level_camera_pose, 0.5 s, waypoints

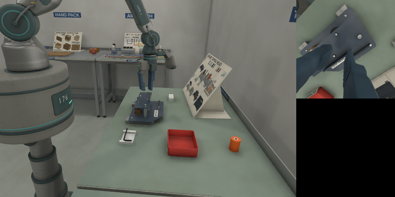R 11 338 968, 0 100 1, 87 0 49, 30. Base. Camera 1324, 1 38 92, 100 -1 0
R503585492500600501587500549030 B500500500

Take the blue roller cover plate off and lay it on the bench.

R505583483501600500600499491030
